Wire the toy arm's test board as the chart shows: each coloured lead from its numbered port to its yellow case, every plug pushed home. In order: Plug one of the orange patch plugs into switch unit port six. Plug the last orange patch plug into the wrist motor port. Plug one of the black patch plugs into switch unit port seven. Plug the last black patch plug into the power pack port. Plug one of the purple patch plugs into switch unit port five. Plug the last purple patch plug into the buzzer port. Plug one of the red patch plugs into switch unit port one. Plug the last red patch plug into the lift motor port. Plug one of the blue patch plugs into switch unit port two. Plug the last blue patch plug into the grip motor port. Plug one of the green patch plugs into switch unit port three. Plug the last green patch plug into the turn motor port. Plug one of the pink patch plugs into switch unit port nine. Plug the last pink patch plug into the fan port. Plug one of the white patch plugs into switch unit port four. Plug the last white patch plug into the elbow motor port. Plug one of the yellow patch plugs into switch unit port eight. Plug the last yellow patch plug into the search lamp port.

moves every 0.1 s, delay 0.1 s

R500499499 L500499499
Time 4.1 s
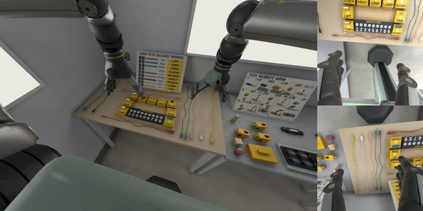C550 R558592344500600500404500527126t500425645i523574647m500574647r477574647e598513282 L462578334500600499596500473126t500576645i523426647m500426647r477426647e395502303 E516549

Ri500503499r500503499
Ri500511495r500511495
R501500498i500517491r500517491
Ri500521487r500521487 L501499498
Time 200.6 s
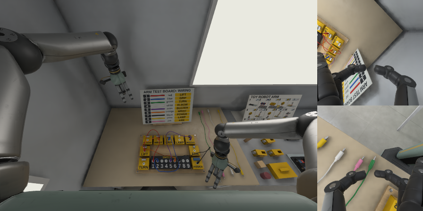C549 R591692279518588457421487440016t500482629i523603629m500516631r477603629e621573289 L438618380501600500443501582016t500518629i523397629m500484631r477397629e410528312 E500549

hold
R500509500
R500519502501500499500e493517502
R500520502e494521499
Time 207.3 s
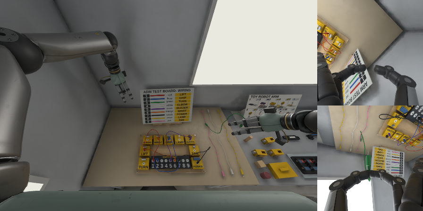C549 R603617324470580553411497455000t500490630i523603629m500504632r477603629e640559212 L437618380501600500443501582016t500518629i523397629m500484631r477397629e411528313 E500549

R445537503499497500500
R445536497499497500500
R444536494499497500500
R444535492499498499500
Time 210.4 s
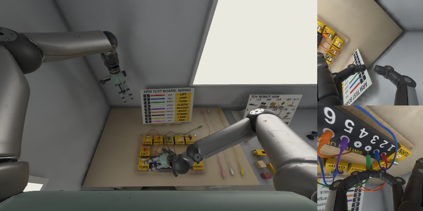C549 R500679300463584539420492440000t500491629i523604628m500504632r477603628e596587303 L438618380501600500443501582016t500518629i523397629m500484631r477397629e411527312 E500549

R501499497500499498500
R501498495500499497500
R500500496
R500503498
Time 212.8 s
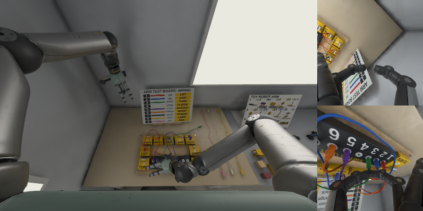C549 R502683295462582542421495439000t500491629i523604628m500504631r477604628e597592301 L438618380501600500443501582016t500518629i523397629m500484631r477397629e411527312 E500549

R501510499e504509492
R501509500e504508492
R501506501e505507492
R502505500e505506493
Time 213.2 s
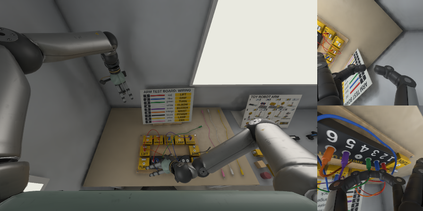C549 R502685295462582542421495439000t500491629i523604628m500504631r477604628e599595298 L438618380501600500443501582016t500518629i523397629m500484631r477397629e411528312 E500549

R502505500e503504495
hold
hold
hold
R500502499t500499500i500499500m500505499r500499500e502503497
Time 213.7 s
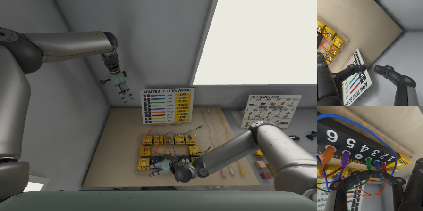C549 R502685296462582542421495439000t500491629i523604628m500504631r477604628e600597296 L438618380501600500443501582016t500518629i523397629m500484631r477397629e411528312 E500549

R500500499t500494500m500510499e504504495
R500500498t500490500m500515498e504503496
R500499498t500488501i500502498r500502498
R500497499t500494501i500502498m500505501r500502498
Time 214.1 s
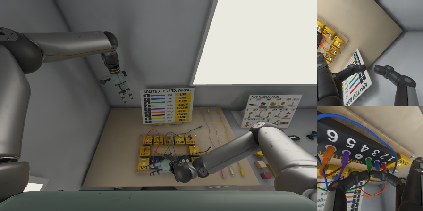C549 R502684295463583542421496439007t500487628i523599632m500512630r477599632e601597294 L438618380501600500443501582016t500518629i523397629m500484631r477397629e411527312 E500549

R500495499500500500500t500498500m500499501
R504492498497500498500t500501500
R509489498494500496500
R512487498493500494500i500502498r500502498e510495496
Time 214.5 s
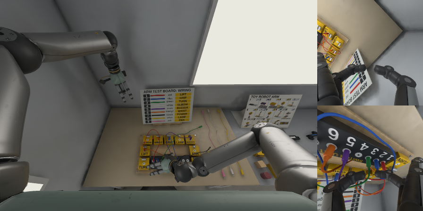C549 R503682295463584541421495439018t500481629i523598633m500517630r477598633e603597294 L438618380501600500443501582016t500518629i523397629m500484631r477397629e411527312 E500549

R513486499493500494500e500493505
R513486500493500494500r500505496e491490514
R516484502492499492500i500503498e481481525
R520480504489499489500e475470534
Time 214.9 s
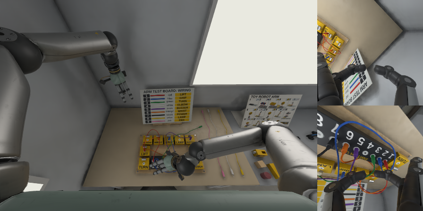C549 R508677295470590532421495439016t500482629i523597634m500516630r477597634e604594295 L438618380501600500443501582016t500518629i523397629m500484631r477397629e411527312 E500549

R524478506488500487500i500504497e477466532
R525476507489499487500i500504496r500502498e483463525
R526468512493493487500e490446524
R529461520498487488500i500503497e495429519
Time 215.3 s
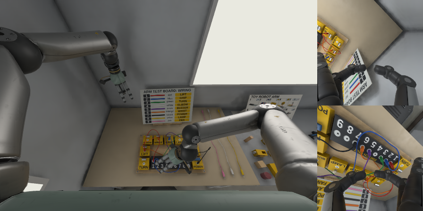C549 R518668297484597518422498438016t500482629i523600631m500516630r477601630e597580306 L438618380501600500443501582016t500518629i523397629m500484631r477397629e411527312 E500549

R535471530501480487500i500502498r500503498e508440507
R541486540501475486500e516463494
R543497544500474486500r500502498e519482490
R543502545500474486500e515487491 Le504502502
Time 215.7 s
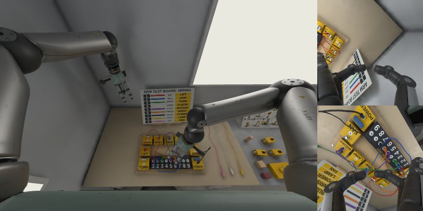C549 R533656310499599515442512419016t500482629i523598633m500516630r477602630e600557309 L438618380501600500443501582016t500518629i523397629m500484631r477397629e411527312 E500549

R544504545500473486500i500503498e510489494
R542502545499473486500
R543503544498474486500i500504496
R543503544497474486500i500503497
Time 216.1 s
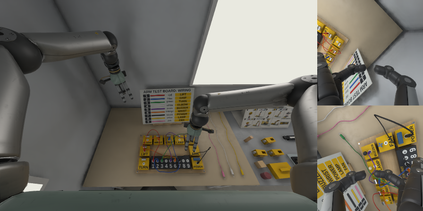C549 R551658330512598516481518403016t500482629i523599632m500516630r477603629e605552306 L438618380501600500443501582016t500518629i523397629m500484631r477397629e411527312 E500549

R543504544497474486500
R543506545496473485500
R539517541495474485500
R532530534494475485500
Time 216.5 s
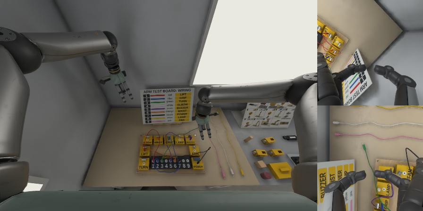C549 R571660350526595518523512403016t500482629i523602629m500516630r477603629e605551306 L438618380501600500443501582016t500518629i523397629m500484631r477397629e411527312 E500549

R521546522493476485500e472534515
R509556511493478486500e472549511
R502555502495484490500e476550505
R499547498497490494500e479539502
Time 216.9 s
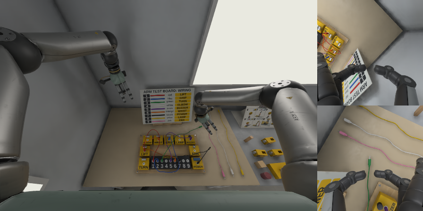C549 R581678360539590519555494417016t500482629i523602629m500516630r477603629e595563311 L438618380501600500443501582016t500518629i523397629m500484631r477397629e411527311 E500549

R498527497e486522501
R498509497
R499500498501499500500
hold
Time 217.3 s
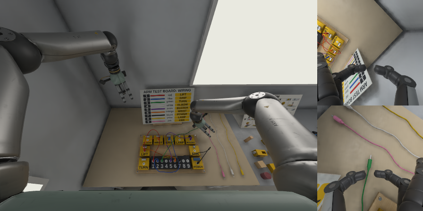C549 R581691360542588520562488422016t500482629i523602629m500516630r477603629e590574311 L438618380501600500443501582016t500518629i523397629m500484631r477397629e410527311 E500549

hold
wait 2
R499499499
hold
R499499499
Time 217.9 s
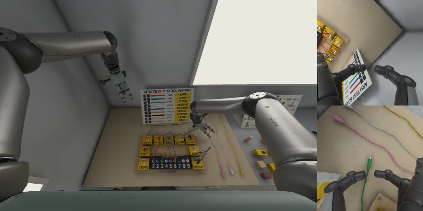C549 R581691360542588521562488423016t500482629i523602629m500516630r477603629e590574311 L438618380501600500443501582016t500518629i523397629m500484631r477397629e411527311 E500549

hold
hold
R499509499500500501500
R497519500
R498521499500500501500
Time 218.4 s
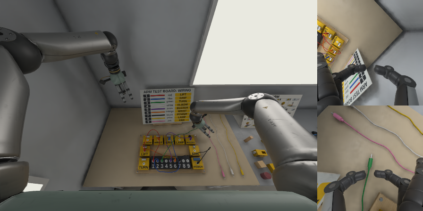C549 R580694361542589521562489423016t500482629i523602629m500516630r477603629e589575311 L438618380501600500443501582016t500518629i523397629m500484631r477397629e411527312 E500549

R499517499
R499513499
R499509499
hold
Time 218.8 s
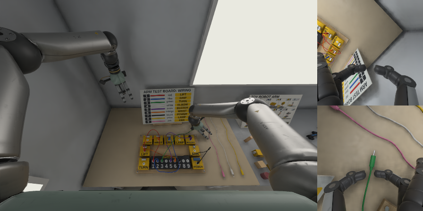C549 R580701361541589521562489423016t500482628i523602629m500516630r477603629e586581311 L438618380501600500443501582016t500518629i523397629m500484631r477397629e411527311 E500549

R501503497
Rt500499502
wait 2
R502500497t500501502m500497500
R502497496t500503502m500495500
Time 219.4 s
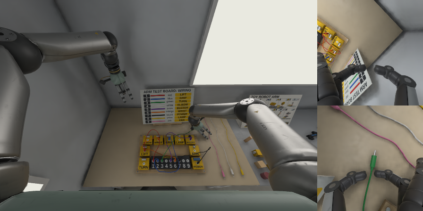C549 R580701361541589521562490423015t500483627i523602629m500516630r477603629e586581311 L438618380501600500443501582016t500518629i523397629m500484631r477397629e411527312 E500549

Rt500504501
R502499498t500504500m500495500
R501500498t500504500m500495500
Rt500504500m500495500
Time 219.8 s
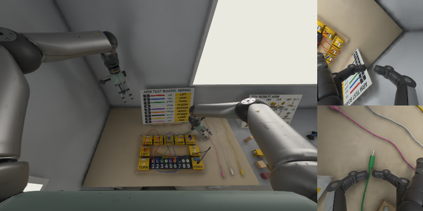C549 R580701360541589521562489423007t500486629i523602629m500511630r477603629e586580311 L438618380501600500443501582016t500518629i523397629m500484631r477397629e411527311 E500549

Rm500495500
R500498499t500504500m500495500
R500495499t500504500m500499500
R500491499t500505497i500498502m500491495r500497502
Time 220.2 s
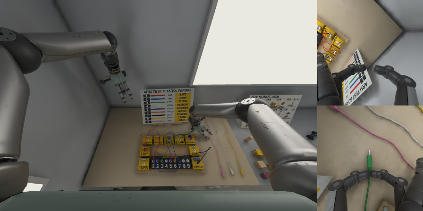C549 R580701360541589520562489423000t500489629i523602629m500507631r477603629e586581311 L438618380501600500443501582016t500518629i523397629m500484631r477397629e411527312 E500549

R497482498t500509493i500494505m500484489r500494505
R494474497t500508494m500486491r500494505
R491471496i500494505r500494505
R490473494i500494505m500486491r500494505
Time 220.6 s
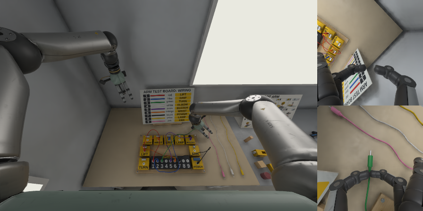C549 R579694360541589521563489423000t500491629i523598633m500506631r477598633e589576311 L438618380501600500443501582016t500518629i523397629m500484631r477397629e410527311 E500549

R490478495i500493505r500493505
R493485497t500508494i500493505r500493504
R497493497t500508495i500493504m500487492r500493504
Ri500493504r500493504
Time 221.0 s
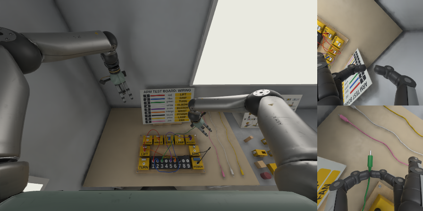C549 R575685358541589521563489423000t500491629i523591639m500506631r477590638e591571312 L438618380501600500443501582016t500518629i523397629m500484631r477397629e411527312 E500549

R500499499r500493504
Ri500494503r500493504
Ri500508495r500507496
Ri500515490r500515491
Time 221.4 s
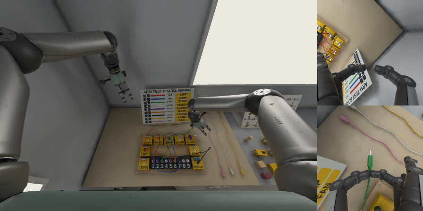C549 R575685358541589521563489423000t500491629i523584642m500506631r477582643e590571312 L438618380501600500443501582016t500518629i523397629m500484631r477397629e411527311 E500549

Rr500515490
Ri500512490r500512491
Ri500508493r500505495
Rr500505495
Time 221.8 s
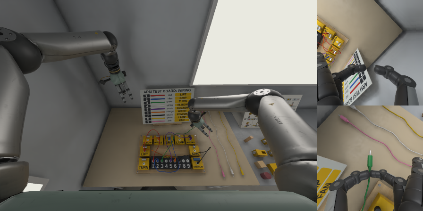C549 R575685358541589521563489423000t500491629i523598633m500506631r477597634e591571312 L438618380501600500443501582016t500518629i523397629m500484631r477397629e411527311 E500549

Rr500505495
hold
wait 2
R498480492501502503500
R495460486502505506500
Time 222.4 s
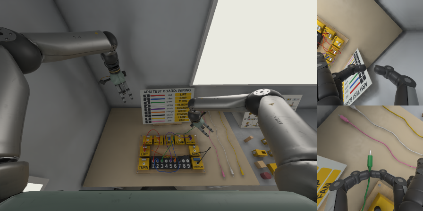C549 R575685358541589521563489423000t500491630i523603628m500506631r477598633e590571312 L438618380501600500443501582016t500518629i523397629m500484631r477397629e411527311 E500549

R493447481503507509500
R491445478503508510500e530465487
R486445475503509511500e522461488
R479449471503509512500e516460489
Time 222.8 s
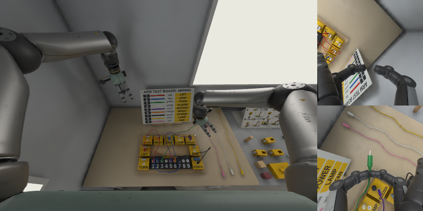C549 R572665351532592521556500417000t500491630i523603628m500506631r477599633e603558307 L438618380501600500443501582016t500518629i523397629m500484631r477397629e410527311 E500549

R470461466502509512500e507467493
R462470462502509512500e499477498
R457480461501509511500e490480504
R453485462501510512500e485485508
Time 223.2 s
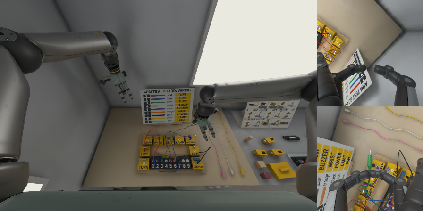C549 R560648337518596523544513411000t500491629i523603628m500506631r477599633e608544303 L438618380501600500443501582016t500518629i523397629m500484631r477397629e411527312 E500549

R449490466500510512500e481495512
R446494471500509512500e477502515
R443498477500509512500e470506518
R441501483500509512500e465508519
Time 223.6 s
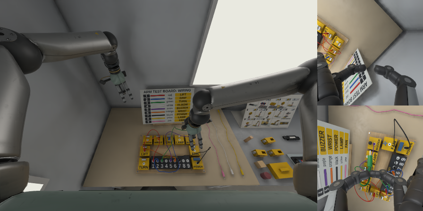C549 R538643323505597522528520406000t500491629i523603628m500505631r477599633e600540308 L438618380501600500443501582016t500518629i523397629m500484631r477397629e411527312 E500549

R440502489500509512500
R439504491500509512500
R440505492499509512500
R440505491499509513500
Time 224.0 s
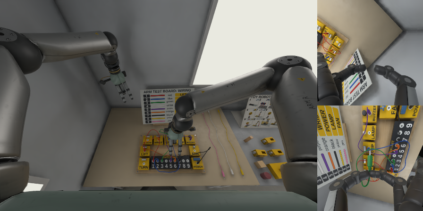C549 R512645318491597523511524403000t500491629i523603628m500505631r477599633e584545316 L438618380501600500443501582016t500518629i523397629m500484631r477397629e411527312 E500549

R442506490499509513500
R442508487498509512500
R443510485498509512500
R444511482498508512500
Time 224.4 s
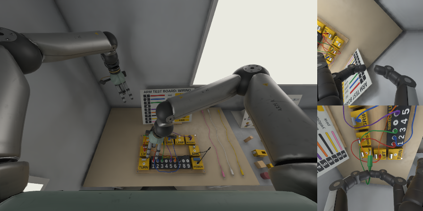C549 R486648314477595522493521403000t500491629i523603628m500505631r477599633e567554320 L438618380501600500443501582016t500518629i523397629m500484631r477397629e411527312 E500549

R445514479498508513500
R450517477498508513500
R468524472497508512500
R490531470496508512500r500505495
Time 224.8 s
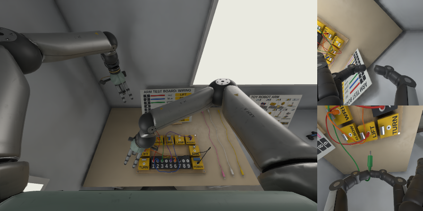C549 R462654305463590523477515404000t500491629i523603628m500505631r477599633e553567320 L438618380501600500443501582016t500518629i523397629m500484631r477397629e411527312 E500549

R517536475497507511500e535536491
R534539482498505508500
R529539490499503505500
R514537495499501503500r500505495
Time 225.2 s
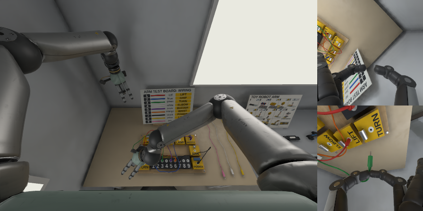C549 R464669295453585523465506406000t500491629i523603628m500505631r477599632e563582316 L438618380501600500443501582016t500518629i523397629m500484631r477397629e411527312 E500549

R504524498
hold
Rr500505495
hold
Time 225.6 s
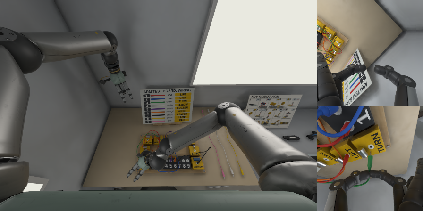C549 R467679294451584523464504407000t500491629i523603628m500505631r477599632e568589313 L438618380501600500443501582016t500518629i523397629m500484631r477397629e411527312 E500549

hold
Rr500505495
hold
hold
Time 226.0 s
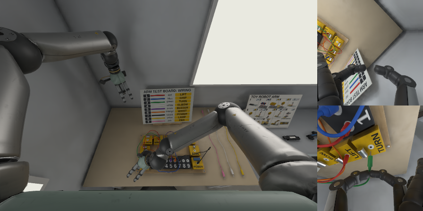C549 R467679294451584523464504407000t500491629i523603628m500505631r477600632e568589313 L438618380501600500443501582016t500518629i523397629m500484631r477397629e411527312 E500549

R501500499r500505495
hold
Rr500505495
Rr500505495
Rr500505495
R501499498500500499500
R503498496500499497500
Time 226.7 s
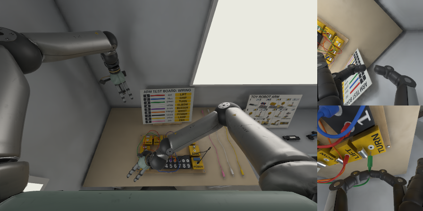C549 R468679294451584523464504407000t500491629i523603628m500505631r477601630e568589313 L438618380501600500443501582016t500518629i523397629m500484631r477397629e411527312 E500549

R504500496501499496500
R503503497
R500504499
R497505501
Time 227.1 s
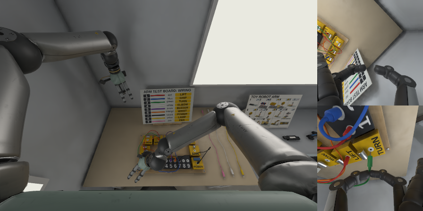C549 R469680293454586523465506406000t500491629i523603628m500505631r477602630e566589313 L438618380501600500443501582016t500518629i523397629m500484631r477397629e411527312 E500549

R495506502
R495506501
R498505500r500504496
R503504498
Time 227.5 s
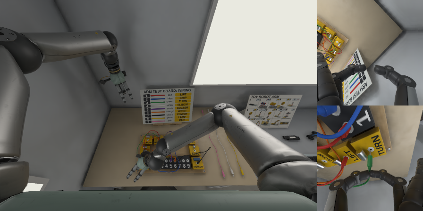C549 R467682294454586523465506406000t500491629i523603628m500506631r477602630e564590312 L438618380501600500443501582016t500518629i523397629m500484631r477397629e411527312 E500549

R507502496
R510501495
R512501495
R512502495501500501500
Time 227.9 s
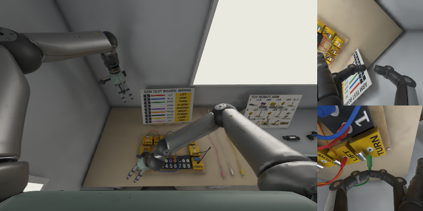C549 R467682294454586523465506406000t500491629i523603628m500506631r477603629e566590312 L438618380501600500443501582016t500518629i523397629m500484631r477397629e411527312 E500549

R510503495
hold
R504504499
hold
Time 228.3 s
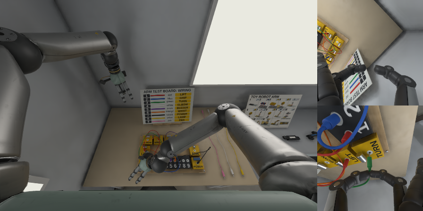C549 R470681292452585524465506406000t500491629i523603628m500506631r477603629e568590312 L438618380501600500443501582016t500518629i523397629m500484631r477397629e411527312 E500549

hold
R498504502e495499501
R494504504e491498502
R493506504
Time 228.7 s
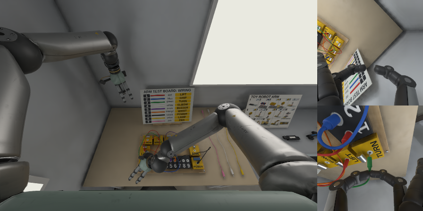C549 R470681293453585524465507406000t500491629i523603628m500506631r477603629e568589313 L438618380501600500443501582016t500518629i523397629m500484631r477397629e411527312 E500549

R494507504
R497506502
R501505500
hold
